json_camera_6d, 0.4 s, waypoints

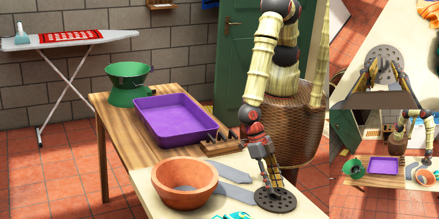R 401 278 1472, 34 94 9, -66 30 -68, 42. Base. Camera 926, 1 -91 -42
{"arm": {"position": [0.401, 0.278, 1.472], "rotation": [0.666, -0.174, -0.725, -0.664, 0.304, -0.683], "gripper": 0.042}, "base": [0.000, 0.000, 0.000]}

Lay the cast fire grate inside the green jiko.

{"arm": {"position": [0.408, 0.302, 1.476], "rotation": [0.661, -0.170, -0.731, -0.670, 0.305, -0.677], "gripper": 0.002}, "base": [0.000, 0.000, 0.000]}
